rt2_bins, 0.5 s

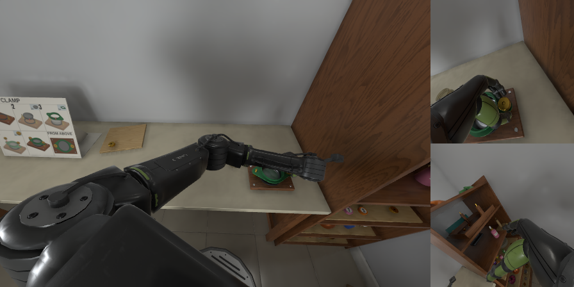R 208 -456 430, 80 47 -37, 53 -85 6, 96, tips 15 -12 123, 21 106 124, 4 106 125, -13 107 122, -28 104 102. L 555 -73 70, 16 -19 -97, -76 -65 0, 37, tips 15 -21 124, 24 -72 125, 6 -73 125, -10 -41 65, -22 -39 59. Base. Head 29 47. Camera 90 36 621, 59 33 -73, 49 -87 0

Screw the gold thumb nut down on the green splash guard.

0 128 128 128 128 128 128 0 128 128 128 128 128 128 128 128 128 128 128 128 128 128 128 127 128 128 130 127 143 158 128 128 128 128 128 128 128 128 128 128 129 129 128 128 128 128 128 128 128 128
